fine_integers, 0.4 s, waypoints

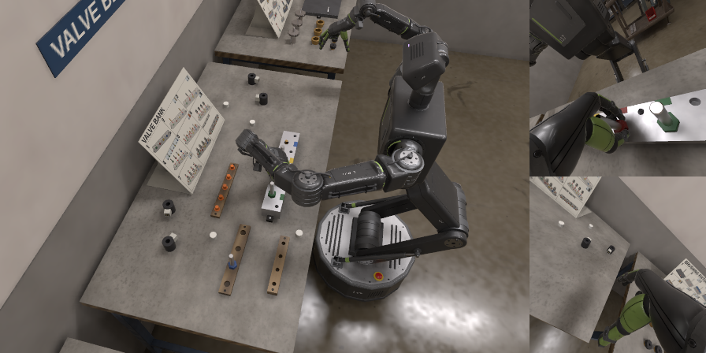R 334 -472 219, -1 -1 -100, 100 0 -1, 96, tips 15 -12 123, 23 106 124, 6 106 125, -10 40 66, -21 39 60. L 451 164 65, 0 -1 -100, 92 40 0, 17, tips 20 -31 124, 24 -62 126, 7 -65 125, -10 -43 56, -22 -42 51. Base. Camera 282 1033 1212, 15 -59 -80, -97 -24 -1
33410,-47185,21898,-22210,-22197,136,9600,1505,-1228,12299,2324,10554,12429,611,10630,12534,-1005,4013,6628,-2132,3925,5996,45082,16383,6503,17191,26207,-115,1730,2041,-3115,12372,2447,-6235,12580,665,-6454,12541,-983,-4342,5554,-2223,-4228,5071,0,0,0

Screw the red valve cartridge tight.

33452,-47252,21800,-22198,-22185,151,9600,1492,-1200,12307,2262,10562,12425,543,10631,12533,-1010,4030,6615,-2109,3929,6002,45102,16298,6442,18984,24987,-101,166,952,-5339,11478,2147,-4946,12082,638,-5191,12025,-995,-4277,5564,-2191,-4229,5065,-9,-3,1
